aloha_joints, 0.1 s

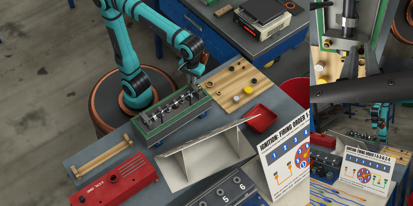R joints -8 -16 109 0 87 -102, 491 58 166, 0 0 -100, -94 -33 0, 12. Camera 1324 -681 1553, -49 31 -81, 61 79 -7
[-0.131, -0.276, 1.900, 0.003, 1.512, -1.774, 0.11]

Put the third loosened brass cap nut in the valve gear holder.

[-0.130, -0.275, 1.895, 0.004, 1.519, -2.316, 0.00]
